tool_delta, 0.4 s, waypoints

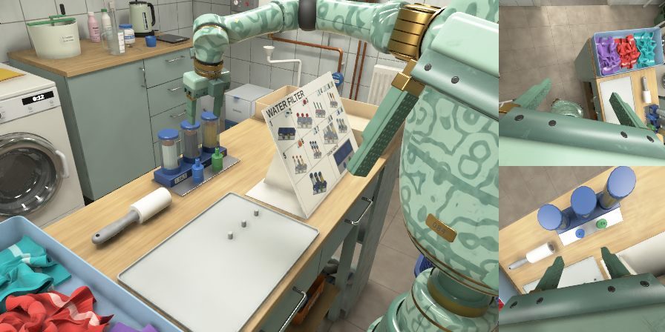R -105 375 888, -11 98 14, 73 -1 68, 70. L 129 155 210, -41 91 -11, -52 -13 85, 110. Base. Camera 598, 1 51 86, 100 -3 0

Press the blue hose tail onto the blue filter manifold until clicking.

done
